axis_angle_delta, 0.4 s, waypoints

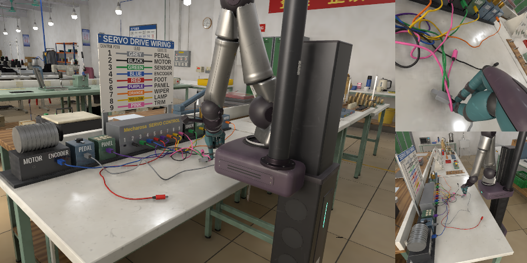R 296 -28 38, -7 -5 -100, 57 -82 0, 0, tips 15 38 125, 16 53 126, 6 44 66, -10 42 58, -22 40 53. Base. Camera -340 811 403, 63 -74 -25, -75 -66 4

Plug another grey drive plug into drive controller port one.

position: 0.4 0.1 1.8; rotation: -0.57 0.82 0.09 8.7; thumb: 0.1 1.1 -0.3; index: 0.2 -1.1 -0.3; middle: 0.0 0.0 0.0; ring: 0.0 0.0 0.0; little: 0.0 0.0 0.0
